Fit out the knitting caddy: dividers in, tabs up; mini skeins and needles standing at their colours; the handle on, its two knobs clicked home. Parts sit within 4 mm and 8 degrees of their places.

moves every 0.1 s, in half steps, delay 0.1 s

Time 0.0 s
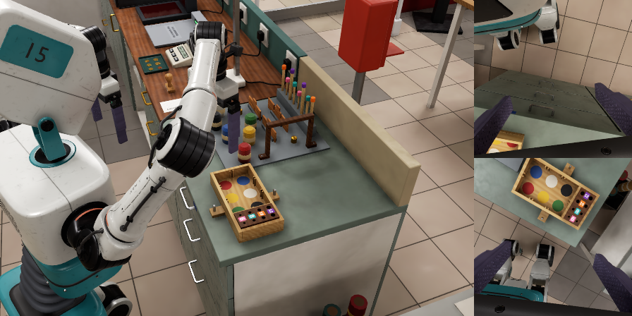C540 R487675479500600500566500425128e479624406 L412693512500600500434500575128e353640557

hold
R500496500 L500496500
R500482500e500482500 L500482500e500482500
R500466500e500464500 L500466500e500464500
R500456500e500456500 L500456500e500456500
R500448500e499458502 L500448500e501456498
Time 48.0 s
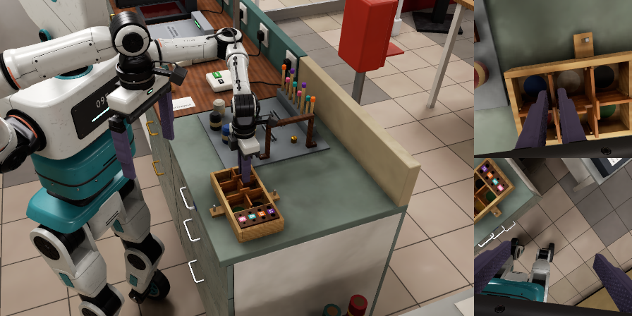C540 R456652435500600500455500411128e385602415 L506741515501600500535500406016e494666589

L502436520500500500540
L505454544500500500540
L506476570500500503540
L509490592500500503540
L508498604500500500521
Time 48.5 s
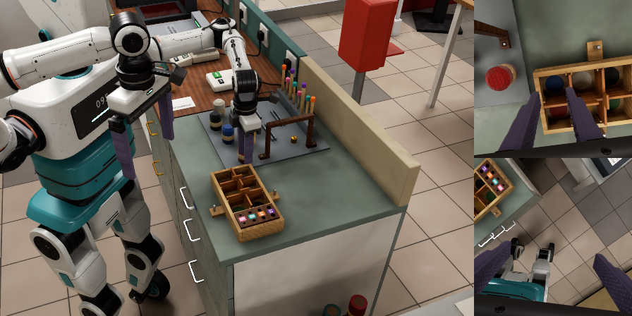C540 R456652435500600500455500411128e385602415 L507729527500600500535499406050e490661598

L507502609
L507502609
L510502608502500501500
L510504603
L507506593
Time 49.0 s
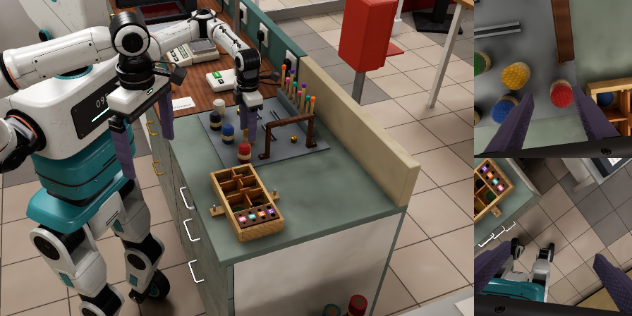C540 R456652435500600500455500411128e385602415 L509729557500600499535499406060e473663621

L506510573
L505516549
L504514527
L501506511
hold
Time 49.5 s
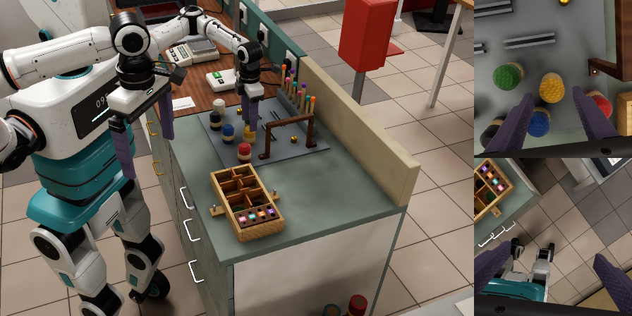C540 R456652435500600500455500411128e385602415 L511732572500600499535499406060e462664630

hold
hold
L500528500
L500554500
L501546498
L500526500
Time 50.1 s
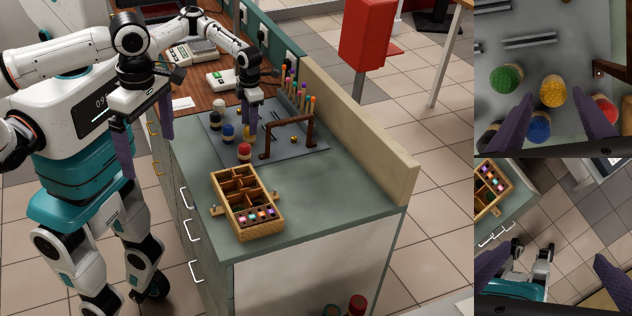C540 R456652435500600500455500411128e385602415 L511738572500600500535500406060e463665630

L500510500
hold
hold
L500500500500500500478
hold
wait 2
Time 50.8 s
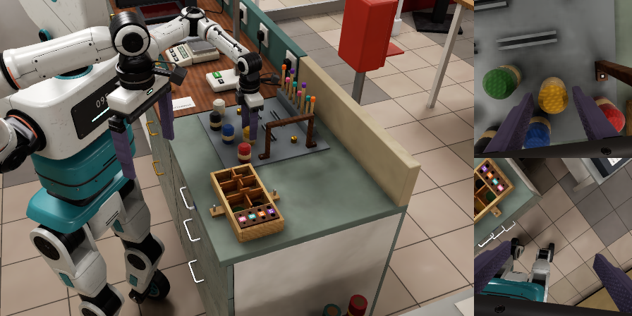C540 R456652435500600500455500411128e385602415 L511741572500600500535500406060e463665630

hold
hold
L498500499500500500494
hold
L500500500
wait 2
L501486498
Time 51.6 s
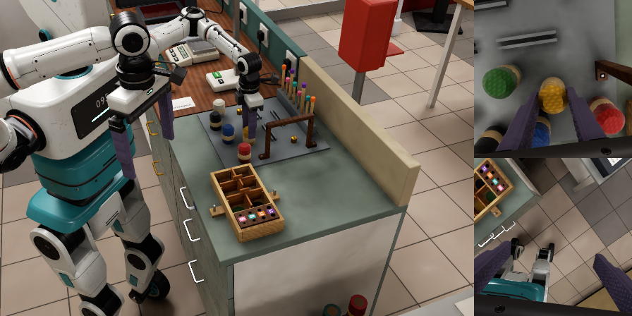C540 R456652435500600500455500411128e385602415 L510741572500600500535500406043e463665630

L500470497
L498450490
L496434480
L493426471
L493428462e525486480
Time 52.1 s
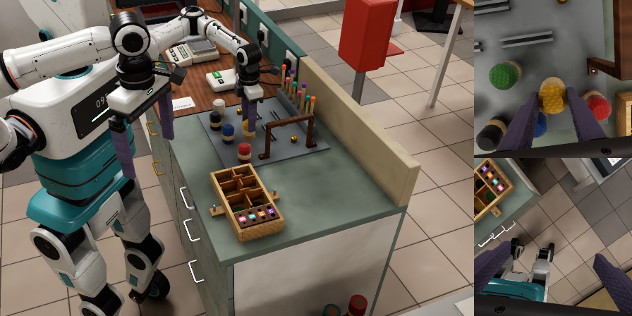C540 R456652435500600500455500411128e385602415 L510731570500600500535500406043e464664629

L490448447e536484470
L484474429e544484461
L482490413
L481492405
L478496400
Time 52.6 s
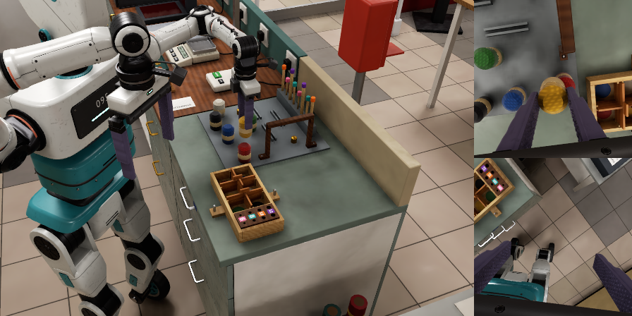C540 R456653435500600500455500411128e385601415 L507719553500600500535500406043e474660620

L479496398
L479496398
L478496400e546486418
L478496400e540480413
L481496402
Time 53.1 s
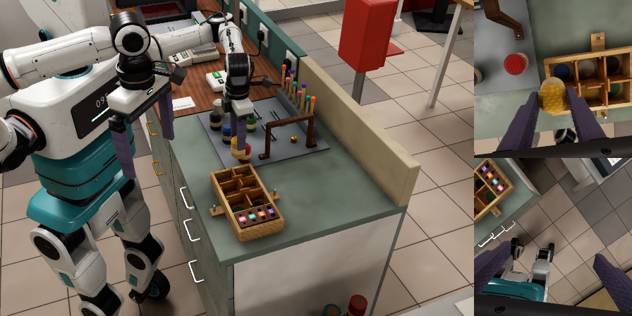C540 R456652435500600500455500411128e385601415 L501718525500600501535501406043e490657599

L482506416
L486516433
L491522458
L496524480
L498516493
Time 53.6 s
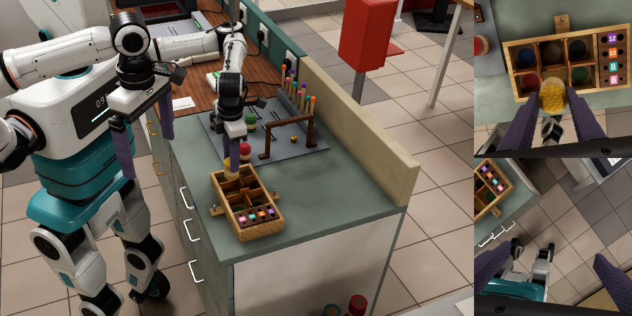C540 R456652435500600500455500411128e385601415 L496720504500600500535500406043e496656579

hold
L500500500
hold
L500502500
L502520501
L503542500
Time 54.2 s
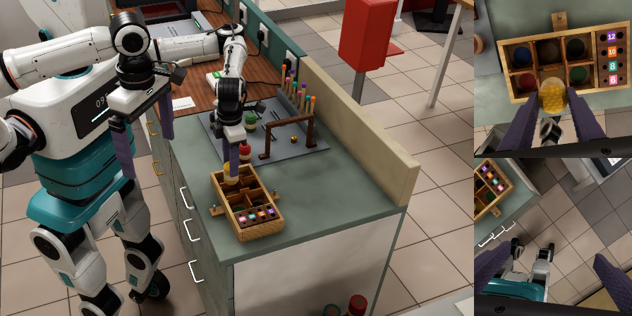C540 R456652435500600500455500411128e385601415 L496723503500600500535500406043e496657579

L503562500
L500572500
L500560500e501520498
L500538500
L500516500
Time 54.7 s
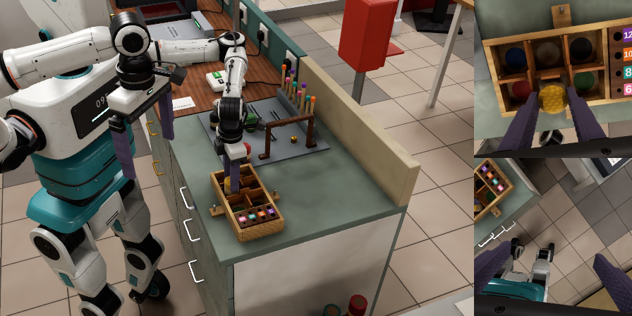C540 R456652435500600500455500411128e385601415 L496738503500600500535500406043e497664578

hold
L502500501
hold
L500500500500500500510
L500500500500500500506
hold
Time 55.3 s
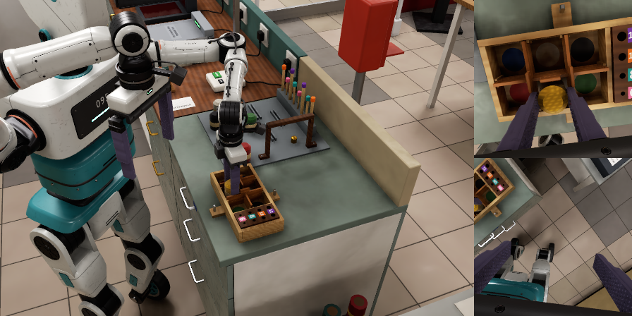C540 R456652435500600500455500411128e385601415 L496740504500600500535500406043e497665578

hold
L500498500
L500488500
L500472500
L499454504
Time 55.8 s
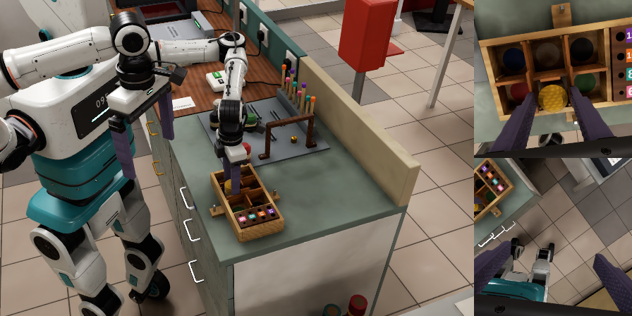C540 R456652435500600500455500411128e385601415 L496738504500600500535500406053e497665578

L498446514500500500510
L496456536500500500511
L493472560
L491486582
L488498597
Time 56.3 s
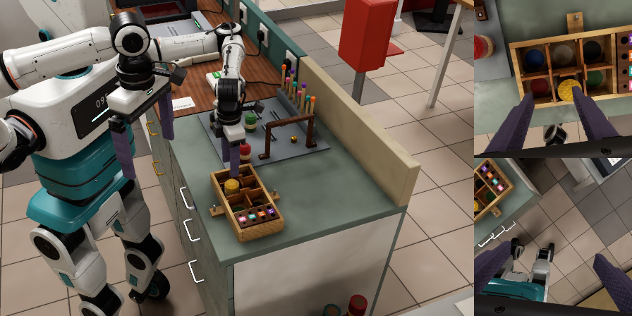C540 R456652435500600500455500411128e385601415 L495727514501600499535499406060e495660587

L487504602
L487504602
L488502603
L487500605
L487502605
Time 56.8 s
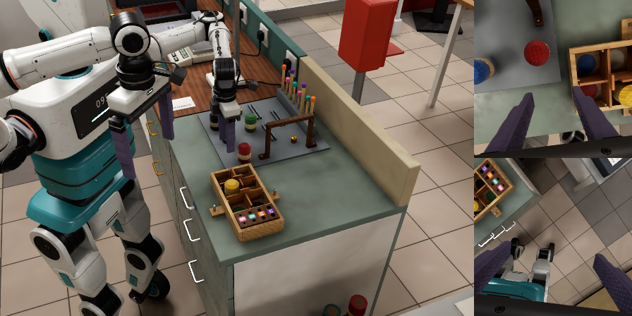C540 R456652435500600500455500411128e385601415 L492728542501600499535499406060e480662614

L487502605
L488502603
L488502603
Re500500500 L488502603e397512546
L487502605
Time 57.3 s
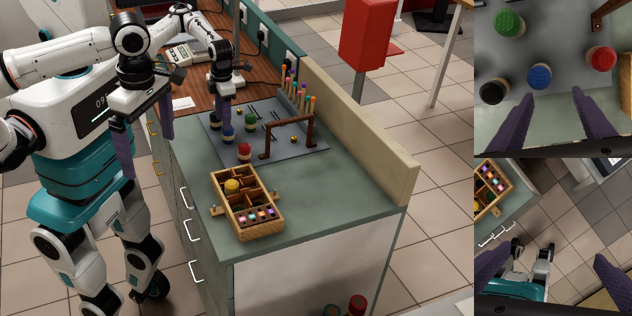C540 R456652435500600500455500411128e385601415 L488728571500600499535499406060e453664635

L488502603
L487502605
L488502603e413510510
L490502602e424514503
L489506590
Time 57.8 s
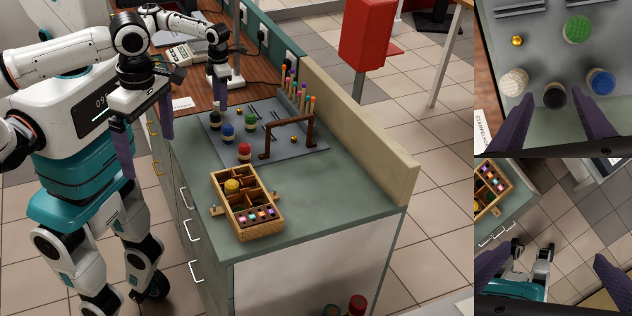C540 R456652435500600500455500411128e385601415 L485729600500600499535499406060e425667642

L489510575
L496512551
L500514531
L498510514
L499502504
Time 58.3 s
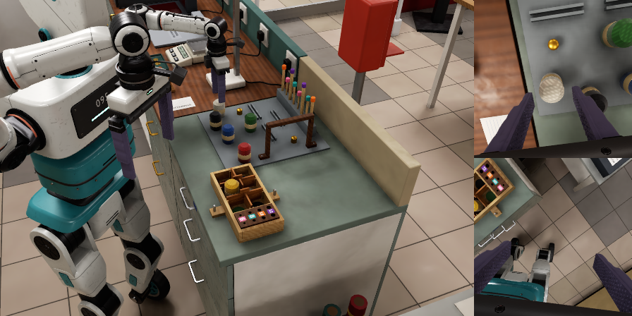C540 R456652435500600500455500411128e385601415 L483732615500600499535499406060e413668642

hold
hold
L501528498502500501500
L501552498e504502501
L500546500e500508500
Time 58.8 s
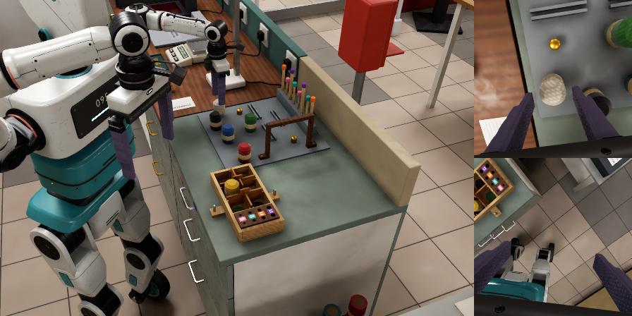C540 R456652435500600500455500411128e385601415 L483736615499600500535500406060e413667642

L500526500
hold
L500502500
L500500500500500500478
hold
hold
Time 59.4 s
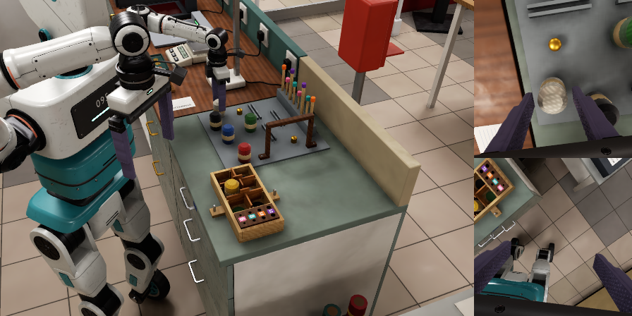C540 R456652435500600500455500411128e385601415 L483741615499600500535500406060e414668642

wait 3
L500500500500500500494
hold
hold
L500486500
L501470498
L501448496
